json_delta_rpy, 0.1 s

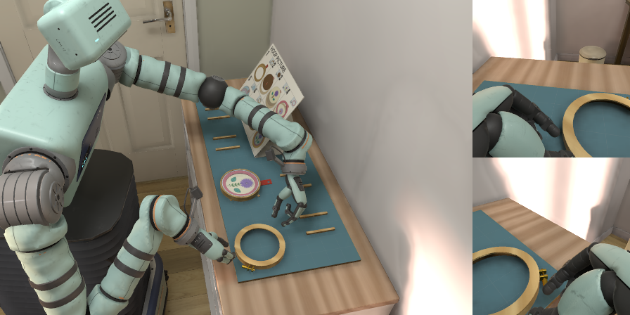R 479 -152 50, 44 46 -77, 61 -78 -11, 9, tips 13 24 105, 13 55 105, 5 37 63. L 604 -53 51, -52 -38 -76, -70 70 14, 10, tips 12 -24 104, 13 -56 105, 5 -37 62. Base. Camera 508 -733 884, -2 73 -68, 100 4 1

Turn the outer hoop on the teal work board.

{"right": {"position": {"x": 2.0, "y": 0.2, "z": -4.0}}, "left": {"position": {"x": 0.0, "y": 0.0, "z": -5.1}, "grip": 0.13}}
